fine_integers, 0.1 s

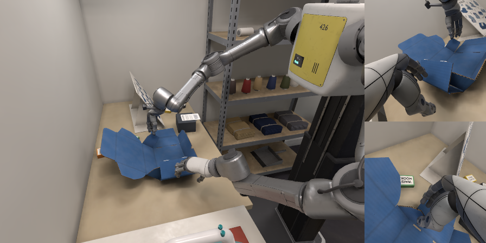R 744 -183 104, 6 22 -97, 36 -91 -19, 30, tips 15 28 134, 25 74 136, 6 74 135, -11 74 131. L 573 130 89, 20 -32 -93, -89 34 -31, 66, tips 12 -10 134, 24 -92 136, 6 -92 135, -11 -93 132. Base. Camera 643 725 700, -6 -86 -51, -100 7 0
74405,-18303,10356,-28797,-5308,-1546,3035,1476,2761,13440,2485,7412,13559,627,7420,13523,-1100,7436,13125,57272,13022,8902,16970,-25638,6036,6647,1186,-972,13428,2450,-9240,13566,646,-9239,13526,-1123,-9313,13152,0,0,0

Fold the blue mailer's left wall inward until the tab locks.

74407,-18289,10344,-28802,-5308,-1551,3070,1485,2720,13448,2532,7387,13537,625,7441,13530,-1102,7429,13127,56595,12826,8698,18963,-24055,5924,6685,1179,-943,13427,2449,-9259,13566,645,-9257,13529,-1123,-9332,13153,-1,-16,2
